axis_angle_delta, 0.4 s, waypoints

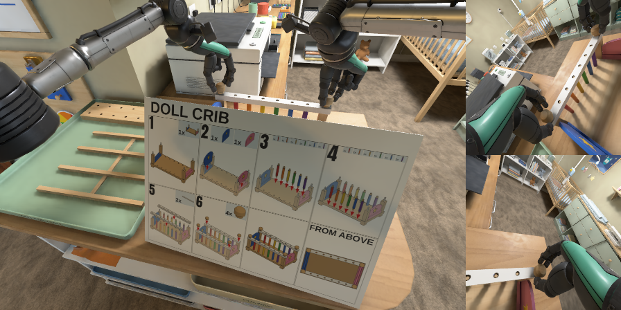R 690 -114 160, -2 -1 -100, 79 -61 -1, 26, tips 16 26 124, 24 67 125, 7 67 125, -10 43 56, -22 41 51. L 720 175 164, 1 0 -100, -82 57 -1, 31, tips 16 -24 124, 24 -71 125, 6 -70 124, -10 -40 66, -22 -39 60. Base. Head 11 34. Camera 171 18 455, 68 16 -71, 19 -98 -4

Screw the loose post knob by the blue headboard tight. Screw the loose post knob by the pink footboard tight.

right position: 0.1 0.0 0.0; rotation: 0.03 0.00 1.00 46.7; gripper: 3.2; thumb: -0.1 -0.3 0.0; index: 0.0 0.2 0.0; middle: 0.0 0.4 0.0; ring: 0.0 -0.2 0.5; little: 0.0 -0.1 0.3
left position: 0.2 -0.3 0.1; rotation: -0.02 0.00 1.00 45.5; gripper: 3.3; thumb: 0.0 0.1 0.1; index: 0.0 0.0 0.0; middle: 0.0 -0.1 0.1; ring: 0.0 0.0 0.0; little: 0.0 0.0 -0.1
base: 0.0 0.0 0.0
